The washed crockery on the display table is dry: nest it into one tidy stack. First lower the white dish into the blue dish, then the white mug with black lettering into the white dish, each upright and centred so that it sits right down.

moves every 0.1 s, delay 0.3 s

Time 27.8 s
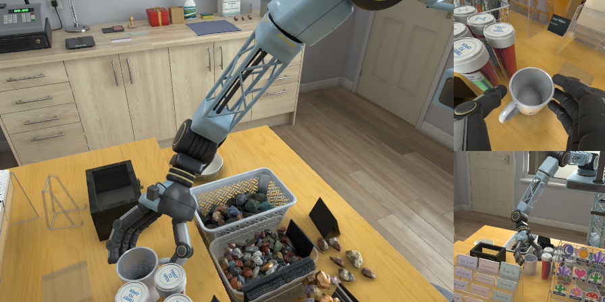C535 R455643356463562430411499546085t500444676i530551678m500552678r470551678e552511391

Rt500508499i500497499m500493499r500497499
Rt500516498i500492499m500488499r500492499
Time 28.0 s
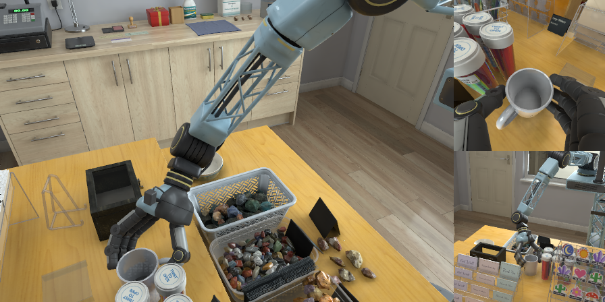C535 R454644355463561430412499547079t500446676i530545678m500549678r470544678e552512390

Rt500522497i500488499m500488499r500488499
Rr500488499
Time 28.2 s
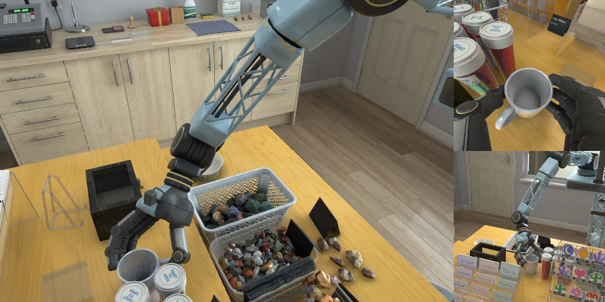C535 R454644355463561431412499547082t500446676i530545678m500552678r470544678e552512390

Rt500523496i500487498m500487498r500487498
Rm500488499
